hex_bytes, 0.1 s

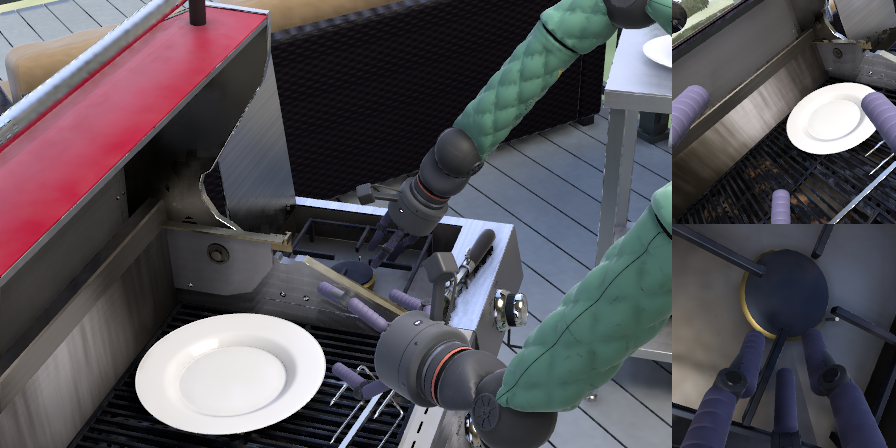R 29 992 1523, -51 85 17, -54 -46 71, 30. L -16 693 944, -60 13 79, 80 -3 60, 102. Camera 1145, -2 52 85, 100 5 0

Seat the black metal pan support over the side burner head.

8158176F0800800800782800800800800800800000
